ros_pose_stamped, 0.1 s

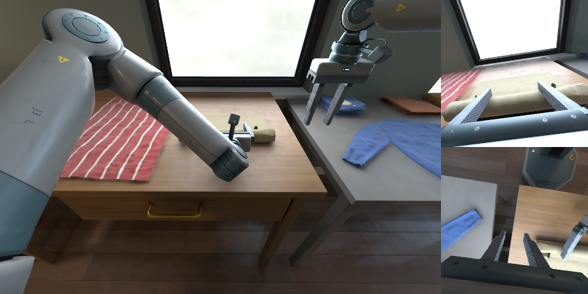R 578 -297 932, 0 0 -100, 0 100 0, 50. L 657 -23 857, 97 -1 -26, -1 -100 0, 128. Base. Head 0 40. Camera 139 -2 1196, 76 0 -65, 0 -100 0
right_pose: {position: {x: 0.5783, y: -0.2974, z: 0.9317}, orientation: {x: 0.002, y: 1.000, z: -0.001, w: 0.000}}
right_gripper: {position: 0.0502}
left_pose: {position: {x: 0.6567, y: -0.0229, z: 0.8569}, orientation: {x: 0.793, y: -0.002, z: 0.610, w: 0.002}}
left_gripper: {position: 0.1279}
base: {forward: 0.0000, left: 0.0000, turn_left: 0.000}
head: {pan: 0.001, tilt: 0.699}

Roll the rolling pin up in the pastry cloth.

right_pose: {position: {x: 0.5786, y: -0.2974, z: 0.9315}, orientation: {x: 0.002, y: 1.000, z: -0.001, w: 0.000}}
left_pose: {position: {x: 0.6774, y: -0.0237, z: 0.8528}, orientation: {x: 0.794, y: -0.004, z: 0.608, w: 0.001}}
left_gripper: {position: 0.1280}
base: {forward: 0.0000, left: 0.0001, turn_left: 0.000}
head: {pan: 0.002, tilt: 0.699}
